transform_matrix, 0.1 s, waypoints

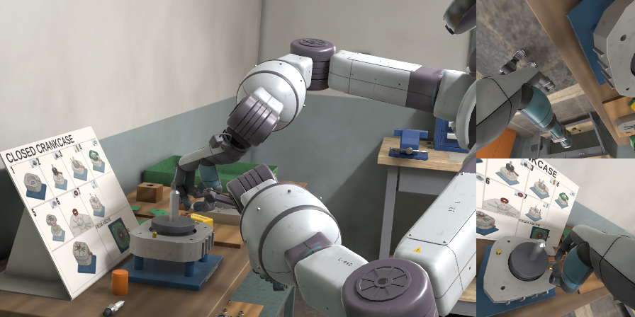R 702 21 984, 7 -4 -100, 86 -50 8, 0, tips 24 43 133, 27 73 136, 8 54 93. L 517 40 934, -5 -99 -16, 17 -17 97, 119, tips 21 14 152, 30 -130 154, 6 -130 154. Base. Camera 272 1553 1380, 21 -96 -17, -97 -23 7
right matrix: 0.501 0.863 0.072 0.702 0.866 -0.499 -0.038 0.021 0.003 0.081 -0.997 0.984; gripper: 0.000; thumb: 0.024 0.043 0.133; index: 0.027 0.073 0.136; middle: 0.008 0.054 0.093
left matrix: 0.984 0.169 -0.049 0.517 -0.020 -0.168 -0.986 0.040 -0.175 0.971 -0.162 0.934; gripper: 0.119; thumb: 0.021 0.014 0.152; index: 0.030 -0.130 0.154; middle: 0.006 -0.130 0.154
base: 0.000 0.000 0.000

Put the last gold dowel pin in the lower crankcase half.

right matrix: 0.501 0.863 0.073 0.702 0.866 -0.499 -0.038 0.021 0.004 0.082 -0.997 0.980; thumb: 0.024 0.044 0.134; middle: 0.009 0.054 0.093
left matrix: 0.984 0.169 -0.049 0.517 -0.021 -0.167 -0.986 0.040 -0.175 0.971 -0.161 0.934; thumb: 0.021 0.013 0.152
base: 0.001 0.000 0.000
